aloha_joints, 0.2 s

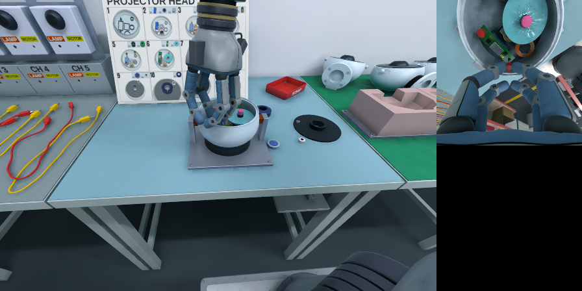R joints -25 -5 113 8 76 153, 616 180 872, -12 10 -99, -65 -76 0, 8, tips 19 -12 147, 18 12 146, -18 9 145, -18 -8 145. Torso joints 95. Base. Head -4 43. Camera 317 184 1071, 73 -5 -68, -7 -100 0
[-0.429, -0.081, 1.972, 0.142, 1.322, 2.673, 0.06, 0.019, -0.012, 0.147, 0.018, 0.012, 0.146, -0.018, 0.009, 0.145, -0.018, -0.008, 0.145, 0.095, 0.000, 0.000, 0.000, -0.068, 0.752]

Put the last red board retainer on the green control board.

[-0.428, -0.072, 1.998, 0.144, 1.287, 2.665, 0.00, 0.019, -0.010, 0.146, 0.018, 0.008, 0.145, -0.018, 0.009, 0.145, -0.018, -0.008, 0.145, 0.095, 0.000, 0.000, 0.000, -0.070, 0.752]
